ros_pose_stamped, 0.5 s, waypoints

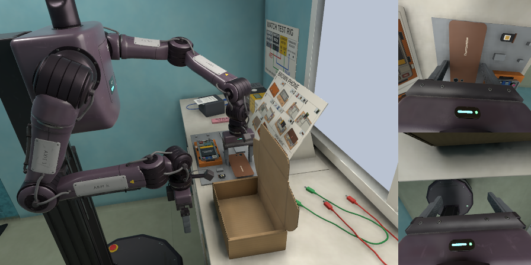R 292 -186 753, 0 0 -100, 0 -100 0, 110. L 529 16 785, 0 0 -100, -100 4 0, 80. Base. Camera 276 -855 1395, 11 88 -47, 98 -17 -8
right_pose: {position: {x: 0.2922, y: -0.1857, z: 0.7530}, orientation: {x: 1.000, y: 0.000, z: -0.001, w: 0.000}}
right_gripper: {position: 0.1100}
left_pose: {position: {x: 0.5294, y: 0.0163, z: 0.7854}, orientation: {x: 0.692, y: -0.722, z: 0.000, w: 0.000}}
left_gripper: {position: 0.0798}
base: {forward: 0.0000, left: 0.0000, turn_left: 0.000}

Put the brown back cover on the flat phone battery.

right_pose: {position: {x: 0.2923, y: -0.1858, z: 0.7528}, orientation: {x: 1.000, y: 0.000, z: -0.001, w: 0.000}}
left_pose: {position: {x: 0.5293, y: 0.0167, z: 0.7853}, orientation: {x: 0.692, y: -0.722, z: 0.001, w: 0.000}}
left_gripper: {position: 0.0678}
base: {forward: -0.0001, left: 0.0001, turn_left: 0.000}
